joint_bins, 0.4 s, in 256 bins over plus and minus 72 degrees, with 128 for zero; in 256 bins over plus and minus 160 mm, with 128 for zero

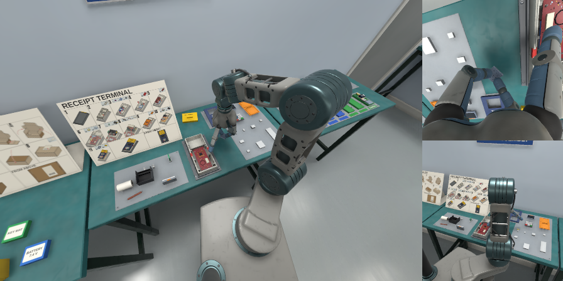R joints 31 -65 2 118 7 62 -24, 464 65 73, 0 -7 -100, 61 79 -5, 11, tips 0 -14 158, 119 0 143, 0 16 158, -118 0 143. Torso joints 477. Base. Camera 13 158 636, 59 -4 -81, -6 -100 0

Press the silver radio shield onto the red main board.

112 119 123 135 134 129 176 0 128 128 128 128 128 128 128 128 128 128 128 128 128 128 128 128
